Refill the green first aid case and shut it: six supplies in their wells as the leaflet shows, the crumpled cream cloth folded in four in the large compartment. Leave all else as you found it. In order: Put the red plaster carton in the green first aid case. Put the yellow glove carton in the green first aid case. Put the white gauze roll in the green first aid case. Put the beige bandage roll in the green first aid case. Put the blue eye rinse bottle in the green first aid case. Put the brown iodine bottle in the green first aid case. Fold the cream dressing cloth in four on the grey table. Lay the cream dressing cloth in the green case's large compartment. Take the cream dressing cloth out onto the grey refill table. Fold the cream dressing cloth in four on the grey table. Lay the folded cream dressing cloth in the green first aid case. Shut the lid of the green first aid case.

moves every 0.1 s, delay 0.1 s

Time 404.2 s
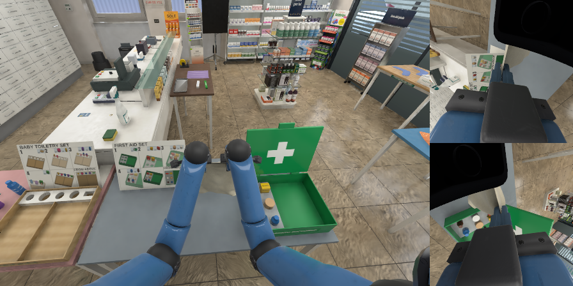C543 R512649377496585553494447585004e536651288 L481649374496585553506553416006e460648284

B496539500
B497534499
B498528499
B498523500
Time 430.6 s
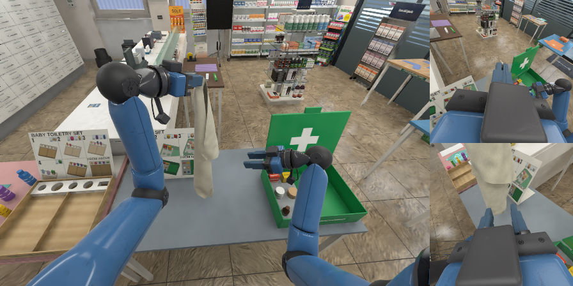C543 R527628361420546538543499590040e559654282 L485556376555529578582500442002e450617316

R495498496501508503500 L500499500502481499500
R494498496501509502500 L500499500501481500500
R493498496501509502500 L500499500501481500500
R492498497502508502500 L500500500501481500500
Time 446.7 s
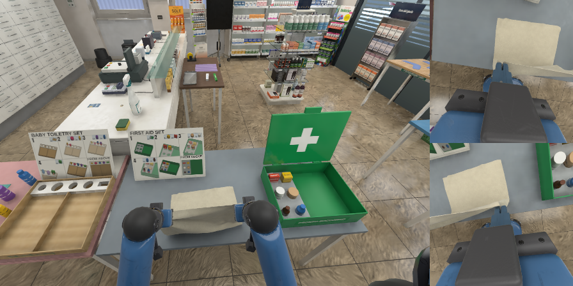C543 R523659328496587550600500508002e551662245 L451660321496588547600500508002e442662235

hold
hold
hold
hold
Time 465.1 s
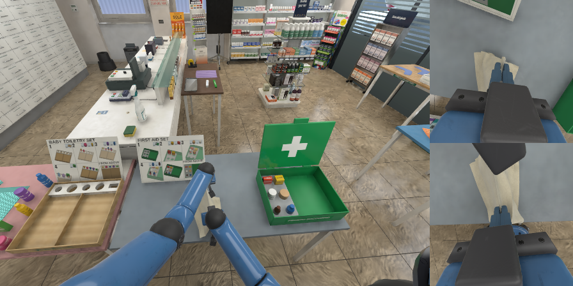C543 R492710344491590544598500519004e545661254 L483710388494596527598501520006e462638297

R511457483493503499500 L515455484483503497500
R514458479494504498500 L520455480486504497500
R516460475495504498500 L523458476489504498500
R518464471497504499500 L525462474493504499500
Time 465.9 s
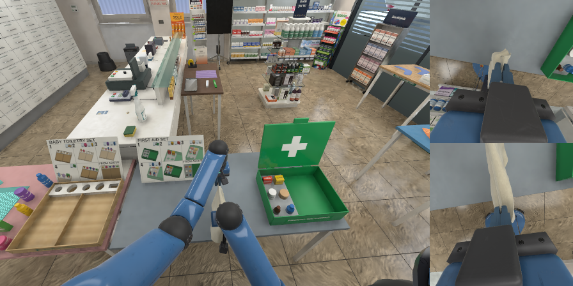C543 R505679326496594535600501509004e549662250 L500679369500600501600500509006e468635298

hold
R499501500
hold
hold
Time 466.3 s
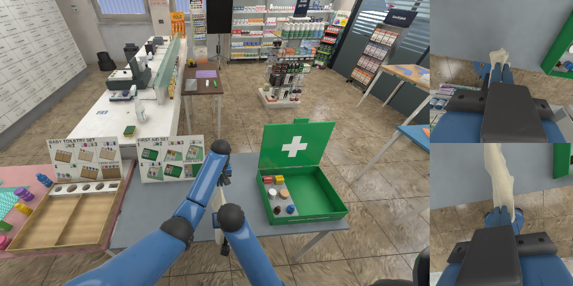C543 R506678324497594535600500509004e550662248 L502678368500600500600500509006e469636296

hold
hold
hold
hold
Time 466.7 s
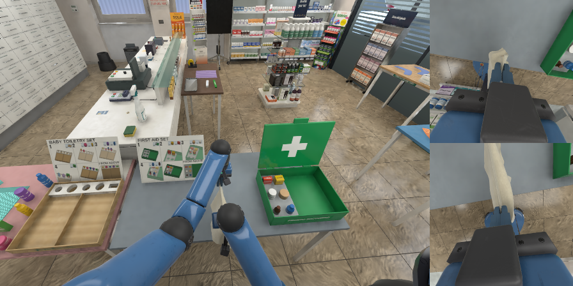C543 R506678325497594535600500509004e549662249 L502678368500600500600500509006e469636297

hold
hold
hold
hold
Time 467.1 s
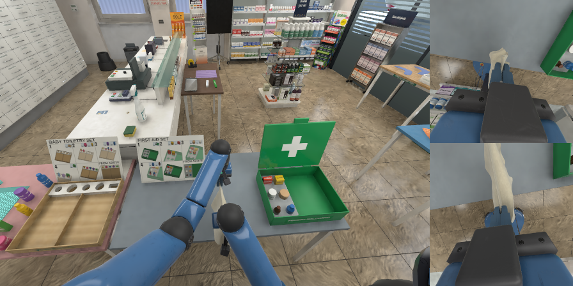C543 R506678324497594535600500509004e549662248 L502678368500600500600500509006e469636297

hold
hold
hold
hold
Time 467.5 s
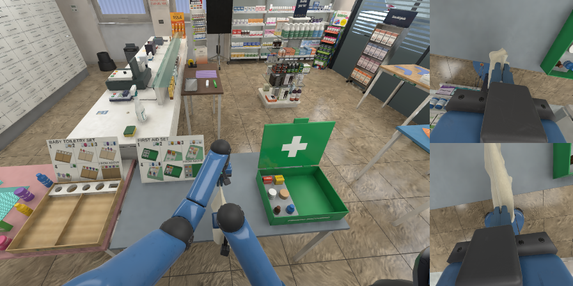C543 R506678324497594535600500509004e549662248 L502678368500600500600500509006e469636297

hold
hold
hold
hold
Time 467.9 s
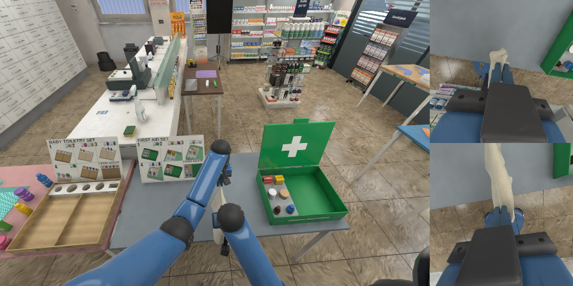C543 R506678324497594535600500509004e549662248 L502678368500600500600500509006e469636297

hold
hold
hold
hold
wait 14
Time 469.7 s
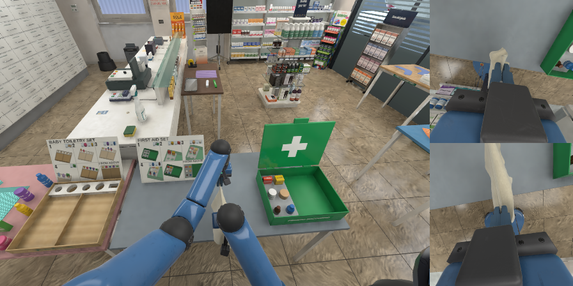C543 R506678324497594535600500509004e549662248 L502678368500600500600500509006e469636297

hold
hold
hold
hold
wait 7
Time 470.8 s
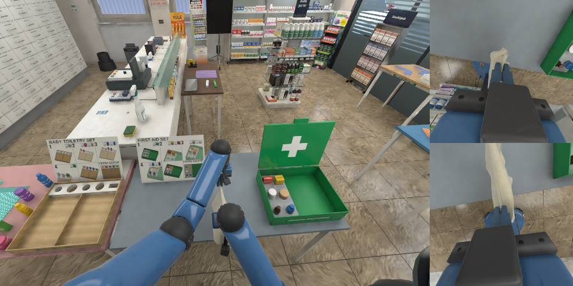C543 R506678324497594535600500509004e549662248 L502678368500600500600500509006e469636297

hold
hold
hold
hold
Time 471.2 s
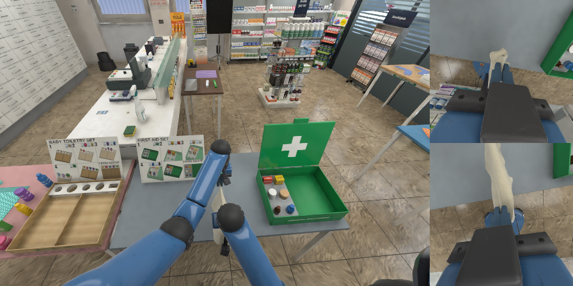C543 R506678324497594535600500509004e549662248 L502678368500600500600500509006e469636297

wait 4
B500498500
B501493500
B503486500
B505479500
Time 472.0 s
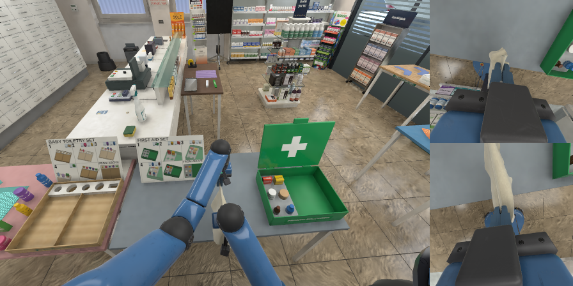C543 R506678325497594535600500509004e550662249 L502678368500600500600500509006e470636297

B507471500
B508465500
B509459500
B510454500
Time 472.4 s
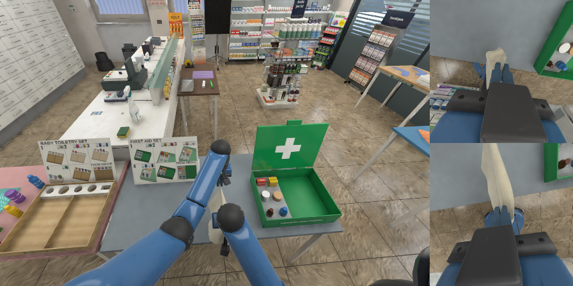C543 R506678325497594535600500509004e550662249 L502678368500600500600500509006e470636297

B512448500
B513444500
B513441501
B514438501
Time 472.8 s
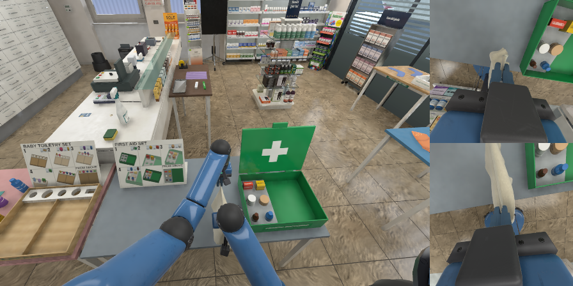C543 R506678325497594535600500509004e550662249 L502678368500600500600500509006e470636297

B515434500
B516432500
B515432500
B515432500
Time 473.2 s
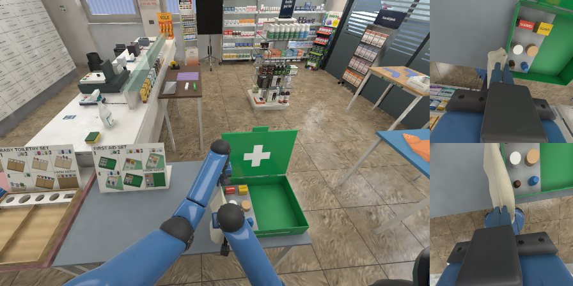C543 R506678324497594535600500509004e550662248 L502678368500600500600500509006e470636297

B515432500
B516433500
B515435500
B514438500
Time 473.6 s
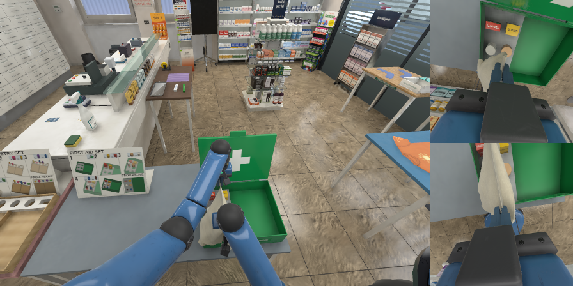C543 R506678325497594535600500509004e549662249 L502678368500600500600500509006e469636297

B513441500
B513445500
B511450501
B510455501
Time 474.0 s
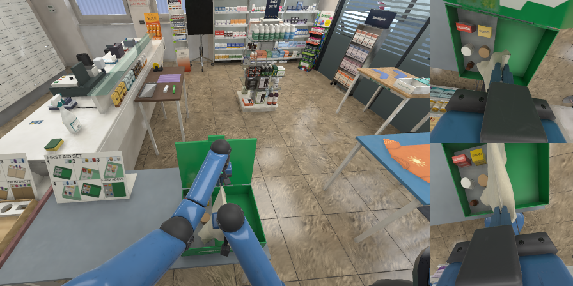C543 R505678324497594535600500509004e549662248 L502678368499600500600501509006e469636296

B509460500
B508467500
B506474500
B504480500
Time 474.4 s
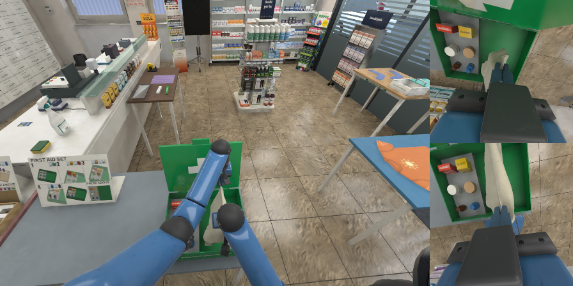C543 R505678324497594535600500509004e548662248 L501678368499600500600501509006e468636296

B503487500
B501494500
hold
hold
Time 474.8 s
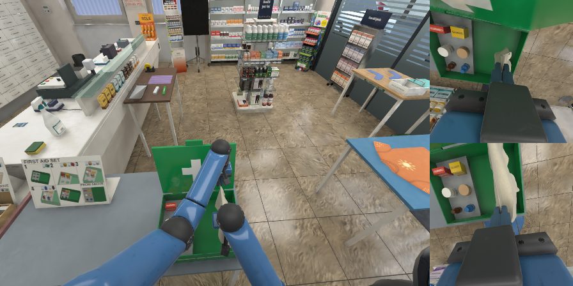C543 R505678324497594535600500509004e548662248 L501678368499600500600501508006e468636296

hold
hold
hold
R501500500 L501500500
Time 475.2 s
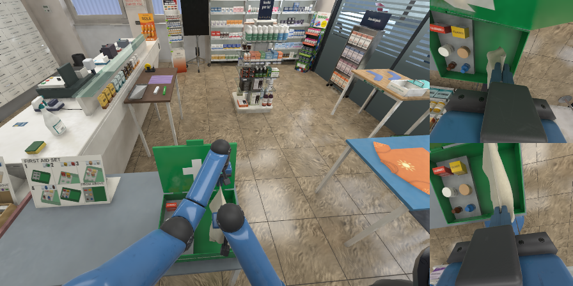C543 R506678325497594535600500509004e550662249 L502678368500600500600500509006e470636297

hold
R501503499 L501502500
R506514500498500500500 L507512501502500500500
R513525501496500500500 L514523503504500500500
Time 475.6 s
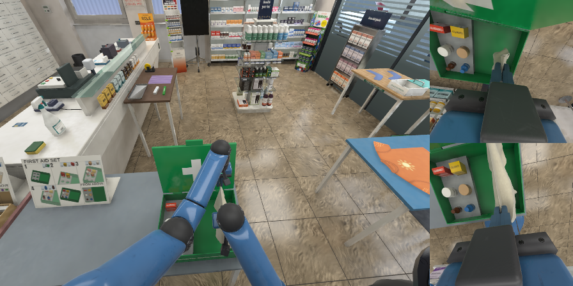C543 R506678324497594534600500509004e549662248 L502679368500600500600500509006e469636296

R520533501494501500500 L521532503505500500500
R525537501494501500500 L524535503505500500500
R526535502 L526532503504500500500
R523531501498500499500 L522528503
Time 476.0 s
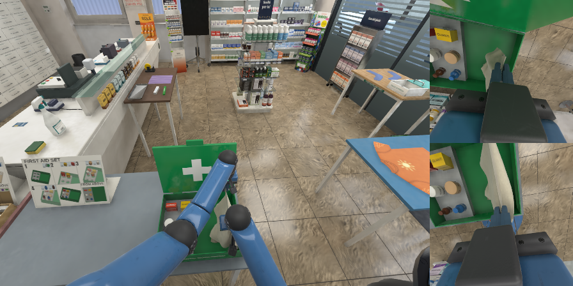C543 R514691325497596527600500508004e552662243 L510692369499600506600500509006e473636295

R514531500499500498500 L514529501502500499500
R502532499500500498500 L501530500501500498500
R487529499500500497500 L486527499500500497500
R476526498500500496500 L476524499501500496500
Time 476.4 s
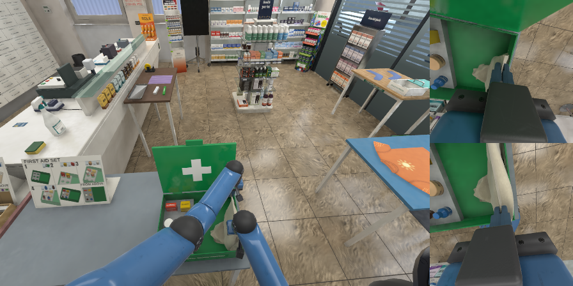C543 R520705326499597526600499508004e554661239 L516705369500600508600499509006e476633296

R471526497500500496500 L472524499501500495500
R472525497500500496500 L472523498500500495500
R475523498500500496500 L475522498500500496500
R477523498500500496500 L477521499501500496500
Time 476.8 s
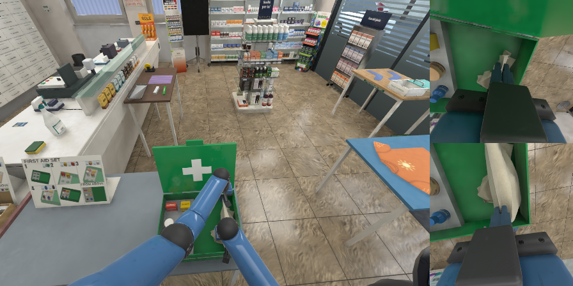C543 R509716325505596526599492508004e553662244 L505716368507599509599493509006e468639293

R478522498500500496500 L478521499501500495500
R478522497501500496500 L479521499501500495500
R478523497500500496500 L479521498500500495500
R478523498500500496500 L478520498500500495500
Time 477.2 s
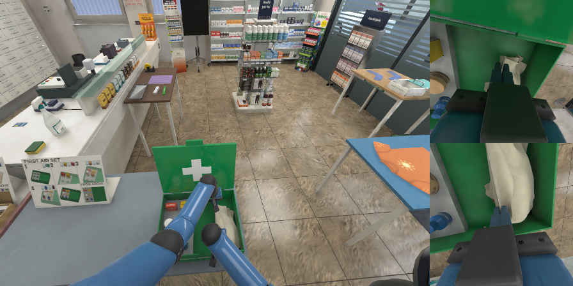C543 R499725324512595527599486508004e547662250 L495726368513599510599486508006e461643290

R478522498500500495500 L478521499501500496500
R478521498500500495500 L479520499501500496500
R481518498500500496500 L482517499500500496500
R486514498500500497500 L486513499500500497500
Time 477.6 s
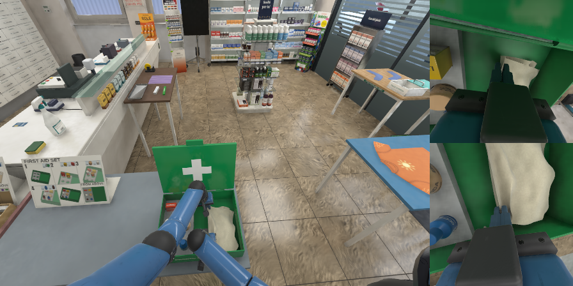C543 R490735323519594528597478508004e539660257 L486735367520597510597479508006e456644290

R492508498 L493506500
hold
hold
hold
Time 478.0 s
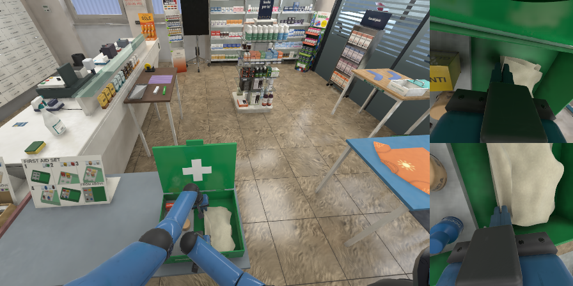C543 R486738323521594528597476508004e534659260 L483739367523597510597476508006e454644292

R501501499500500500518 L500499500500500500516
L500500500
hold
hold
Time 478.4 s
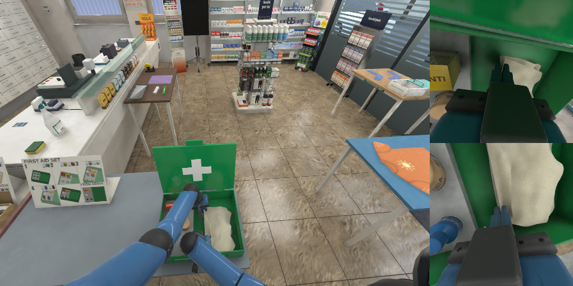C543 R486738323521594528597476508007e534660260 L482739367523597510597476508006e454644292

hold
hold
R500495501500500501500 L501495499500500501500
R502483501502500504500 L503483500498500503500
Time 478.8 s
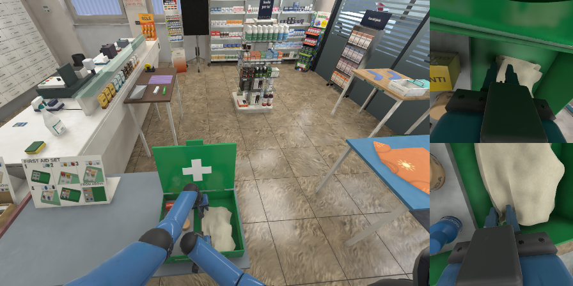C543 R486739323521594528597476508022e534660260 L482739367523597511597476508022e454644292

R505471500504500507500 L505470500497501506500
R507460500506499509500 L507459500496501509500
R508453500507499510500 L508454499496500510500
R508452500507499511500 L508452500496500510500
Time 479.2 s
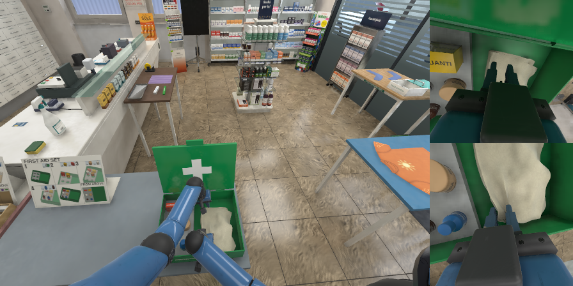C543 R488727323512594533599485507022e543661254 L484727367515599507598485508022e456645289

R507457500506499510500 L507457500495501509500
R505467501504499507500 L505467501496501507500
R507478502502500504540 L502474503499500505540
R517488502501501502540 L498477506505500503540
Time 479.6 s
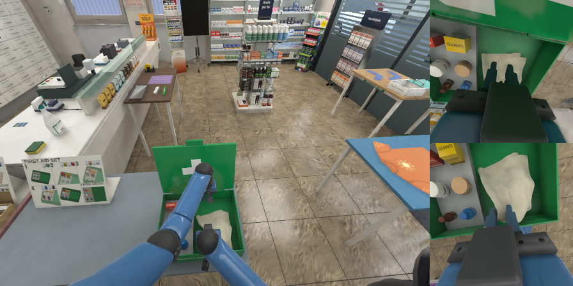C543 R490709323498591541600499508022e551662247 L487709367502600501600498508022e460643291

R530494503499501501540 L496474509511500501540
R541494504497502500540 L494468510515500501540
R547493504496503500540 L493463511517500502540
R550494504496503500535 L493461512518500502540
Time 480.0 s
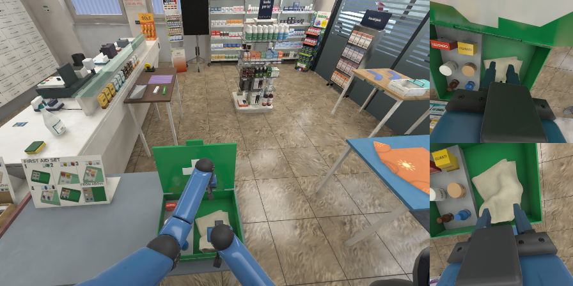C543 R503705325497592539600501506059e556661241 L486697370499599515600500508033e460646286

R550494505497503499500 L492461514519500501540
R549493505497503499500 L492461515519500501532
R550493505496502499500 L492460514518500502500
R550493505496502499500 L492460513518500502500
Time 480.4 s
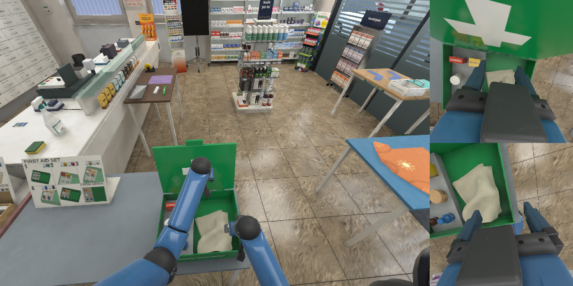C543 R525702327498594534600501502094e555660234 L482679376497591542600500508072e457650280

R550493505496503499500 L492459514519500502500
R550494505496503499500 L492459513519500502500
R550493505497503499500 L493459513519500501500
R551493505496503499500 L493459513519500501500
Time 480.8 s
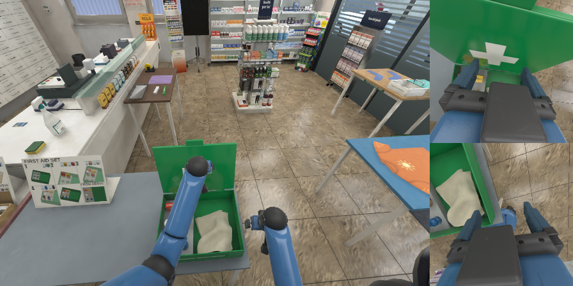C543 R547699329499596528600501499094e550661235 L479661382495575566600500508094e457652277

R551493505496503499500 L492459512518500502500
R550494505496503499500 L492460511518500502500
R550494505496503499500 L494464510516500501500
R548493505496502499500 L496472508513500501500
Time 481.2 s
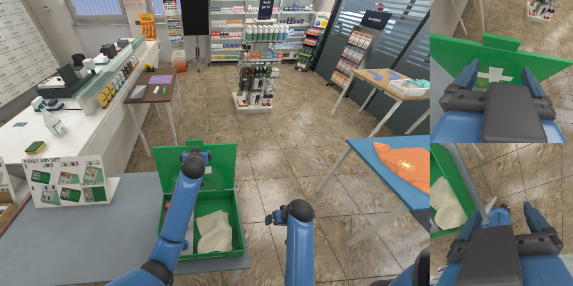C543 R569696331500597523600501494094e549662243 L475643387493554584600500508094e456653274

R543494504496502499500 L497481505509499501500
R533495503497502499500 L498491502
R522497502 L499498500501500500500
R510498501499501500500
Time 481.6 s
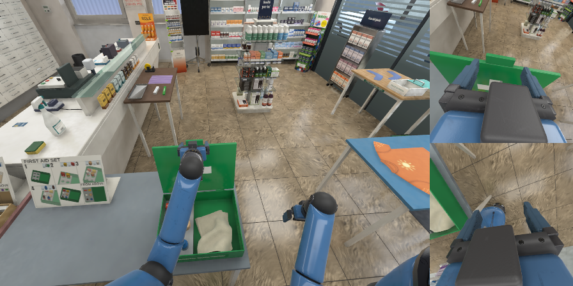C543 R587693333501598518600501492094e553661254 L474635390492543590600500509094e455654274

L500500499
hold
hold
hold
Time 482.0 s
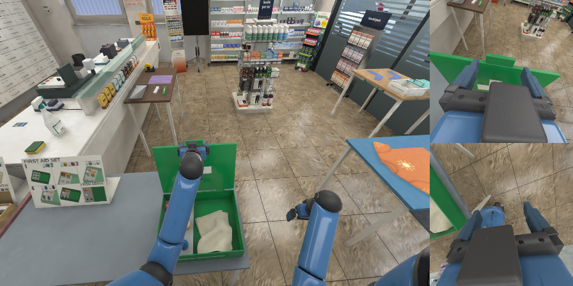C543 R589693333501598518600501491094e554661256 L474635390492542590600500508094e455654274

R488502501499499499476
R474504503499497499500
R462505504498496500500 L499500500
R455506504498496501500
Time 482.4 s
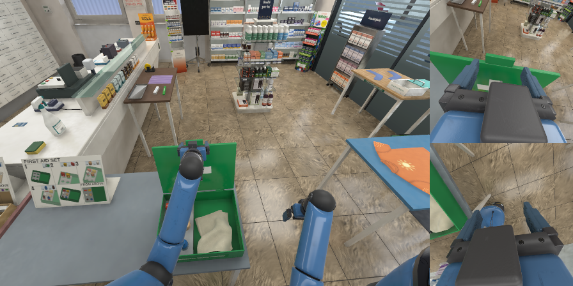C543 R584694334502599517600500493087e552661254 L474635390492542590600500508094e455654274

R451507504498495501500
R451507504498495500500
R451507504498495500500
R451508504498495501500
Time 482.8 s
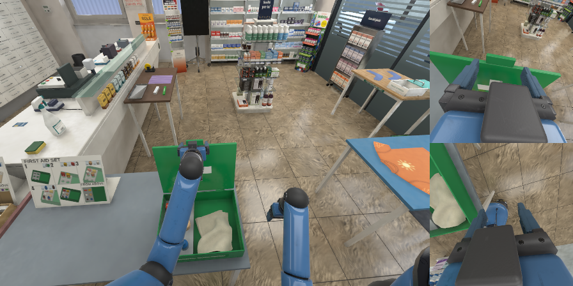C543 R563697335501599513600499500070e551662252 L474635390492542590600500508094e455654274

R451509504498496501500
R451510504498496501500
R451512503498496501500
R452514503499496501500
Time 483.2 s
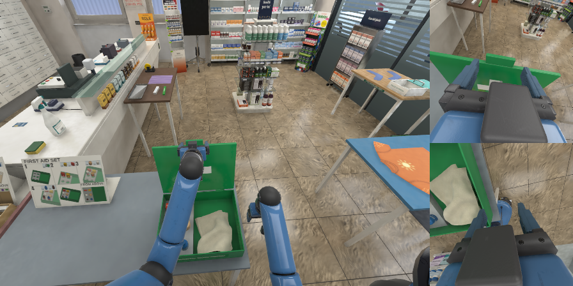C543 R542701337500599510600499506070e549662254 L474635390492542590600500508094e455654274

R453515503500496501500
R453516503500496501500
R453518502500496501500
R454518502500497501500
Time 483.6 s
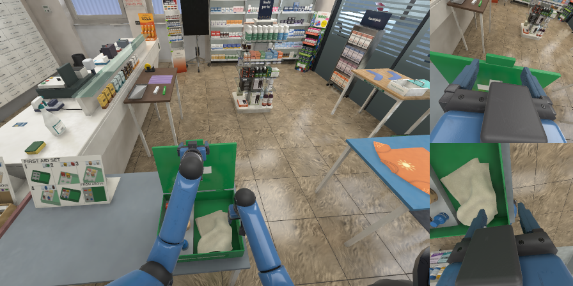C543 R521708338500600509599499512070e546661258 L474635390492542590600500508094e455654274

R455517502500497501500
R458516502500497501500
R467513501500498501500
R477509501500498501500
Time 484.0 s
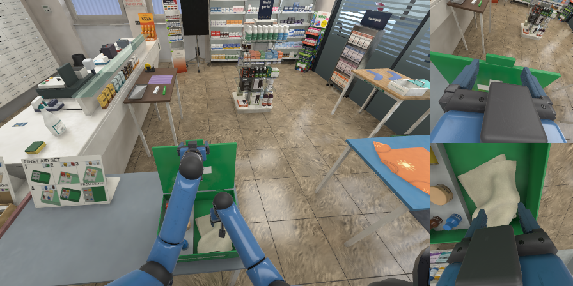C543 R502716339499600509599499517070e541660264 L474635390492542590600500508094e455654274

R488504501
hold
hold
hold
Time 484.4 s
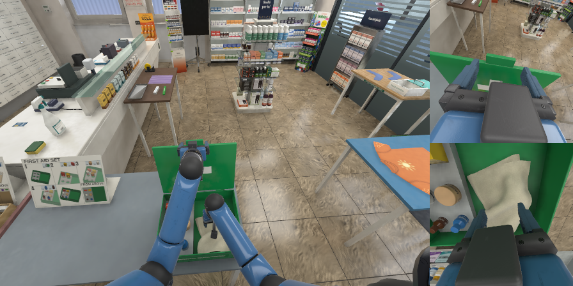C543 R495718339499600509598500519070e539659266 L474635390492542590600500508094e455654274

R497508507502498501500
R494518516505496501500
R492526523507494502500
R490529526509492502500
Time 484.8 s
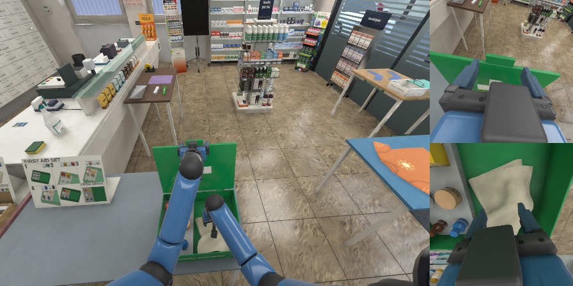C543 R494722342497599512598500521070e538659268 L474635390492542590600500508094e455654274

R491528525508492502500
R493525520507494502500
R496522513505496501500
R498519506503498501500
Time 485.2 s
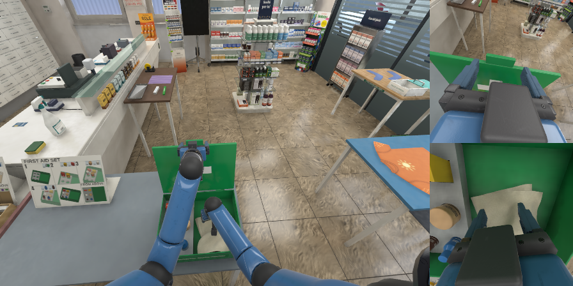C543 R490734352492597522595500532070e535657273 L474635390492542590600500508094e455654274

R499516503
R500515500
R500509500
hold
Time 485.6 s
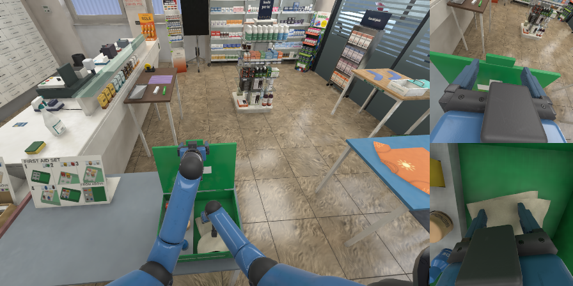C543 R490742354491597524594500533070e533655276 L474635390492542590600500508094e455654274

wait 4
R500501500
R500502500
R500503500
R500503501
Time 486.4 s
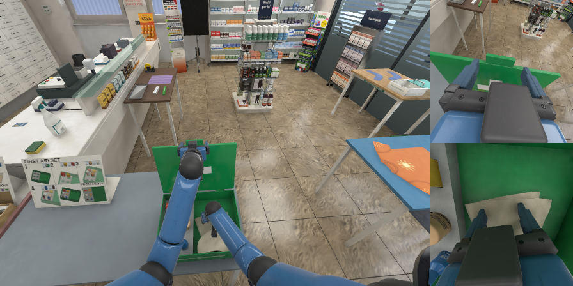C543 R490743354491597525594500533070e533655277 L474635390492542590600500508094e455654274

R501503507500503500500
R502503514500506500500
R503503517500506500500
R503502517500506500500
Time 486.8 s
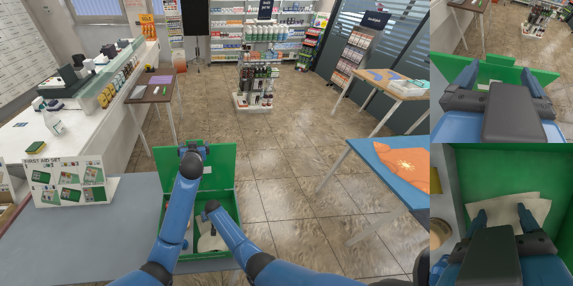C543 R490743358492597525596500529070e531654280 L474635390492542590600500508094e455654275

R503502517500507500500
R503502517500507500500
R503502516500507500500
R502502516500507500500
